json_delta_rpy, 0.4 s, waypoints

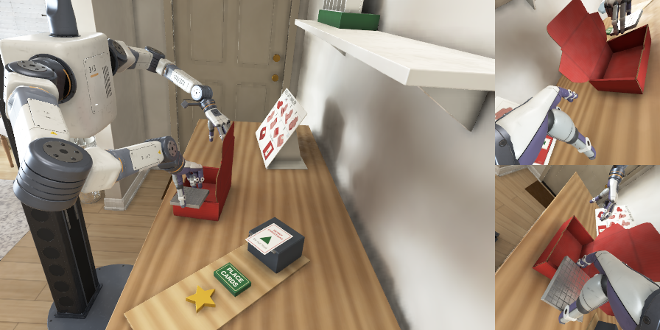R 415 -111 931, 26 -5 -96, 22 98 0, 96, tips 15 -13 123, 23 94 127, 7 103 126, -10 42 56, -22 42 51. L 468 277 946, 15 -10 -98, -65 74 -17, 96, tips 15 12 122, 23 -106 124, 6 -107 126, -10 -40 66, -21 -39 60. Camera 574 -954 1485, 2 89 -46, 100 1 6

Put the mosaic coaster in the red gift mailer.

{"right": {"position": {"x": -5.9, "y": -101.6, "z": -5.4}, "rotation": {"roll": -1.2, "pitch": -3.3, "yaw": 0.2}, "grip": 0.84, "thumb": {"thumb_x": 0.0, "thumb_y": 7.0, "thumb_z": 2.0}, "index": {"index_x": -0.4, "index_y": -7.1, "index_z": 1.2}, "middle": {"middle_x": -0.1, "middle_y": -0.7, "middle_z": -0.2}, "ring": {"ring_x": -0.1, "ring_y": 0.3, "ring_z": -0.1}, "little": {"little_x": 0.8, "little_y": -0.8, "little_z": 0.4}}, "left": {"position": {"x": -0.4, "y": -0.2, "z": -0.2}, "rotation": {"roll": 0.1, "pitch": 0.0, "yaw": 0.0}, "thumb": {"thumb_x": -0.1, "thumb_y": 0.0, "thumb_z": 0.0}, "index": {"index_x": 0.0, "index_y": 0.0, "index_z": -0.4}, "ring": {"ring_x": 0.0, "ring_y": 0.0, "ring_z": -0.2}, "little": {"little_x": 0.4, "little_y": -0.1, "little_z": -0.8}}}
